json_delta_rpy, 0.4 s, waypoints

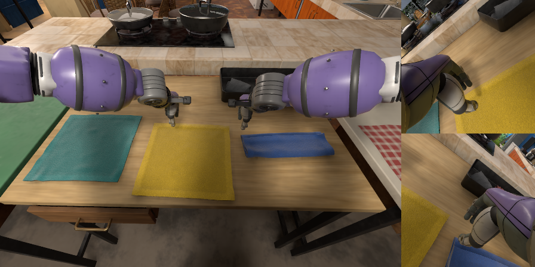R 601 -144 875, 0 0 -100, 100 -5 0, 32, tips 15 23 124, 21 71 125, 4 70 125, -13 71 121. L 616 96 875, -1 0 -100, -100 4 1, 32, tips 15 -23 124, 21 -70 125, 4 -71 125, -13 -71 122. Base. Head 0 49. Camera 166 1 1305, 66 0 -75, 0 -100 0

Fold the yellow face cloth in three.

{"right": {"position": {"x": 0.5, "y": -1.0, "z": -0.5}, "rotation": {"roll": -0.1, "pitch": 0.3, "yaw": 0.0}, "grip": 0.35, "thumb": {"thumb_x": -0.1, "thumb_y": -0.3, "thumb_z": 0.0}, "index": {"index_x": 0.0, "index_y": -0.1, "index_z": -0.2}, "middle": {"middle_x": 0.0, "middle_y": 0.2, "middle_z": 0.1}, "ring": {"ring_x": 0.0, "ring_y": 0.1, "ring_z": 0.0}}, "left": {"position": {"x": 0.5, "y": -1.0, "z": -0.2}, "rotation": {"roll": 0.3, "pitch": 0.2, "yaw": 0.0}, "thumb": {"thumb_x": -0.1, "thumb_y": 0.6, "thumb_z": -0.2}, "index": {"index_x": 0.0, "index_y": -0.9, "index_z": -0.2}, "middle": {"middle_x": 0.0, "middle_y": 0.0, "middle_z": -0.2}, "ring": {"ring_x": 0.0, "ring_y": -0.1, "ring_z": 0.0}}, "base": {"forward": -3.4, "left": 44.1, "turn_left": -0.6}}
